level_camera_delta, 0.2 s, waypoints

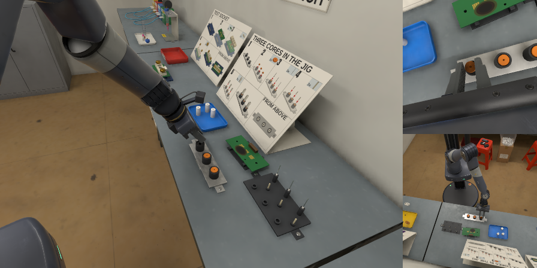R 10 450 525, 53 82 20, 35 0 -94, 19. Base. Camera 516, 2 64 77, 100 -3 0

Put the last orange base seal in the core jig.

R500508500500500500499 B500500500
